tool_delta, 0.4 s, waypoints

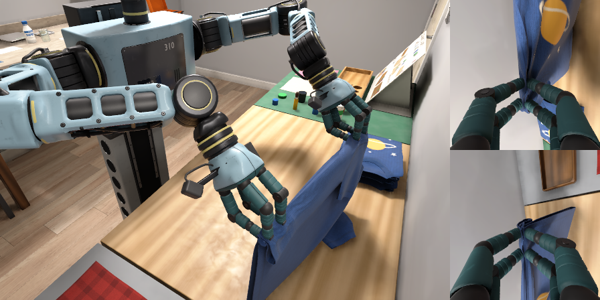R 67 345 281, 53 71 -47, -52 71 48, 1, tips 18 -11 130, 19 7 128, -19 7 129, -19 -9 129. L 302 345 544, 52 71 -48, -52 71 48, 0, tips 18 9 128, 19 -7 128, -19 -9 130, -19 7 128. Base. Camera 584, 0 58 81, 100 0 0

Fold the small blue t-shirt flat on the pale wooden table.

R500564498490500500499t500524486i500468477m500467475r500535474 L500564498490500500500t500477486i500533476m500535474r500467475 B500500500
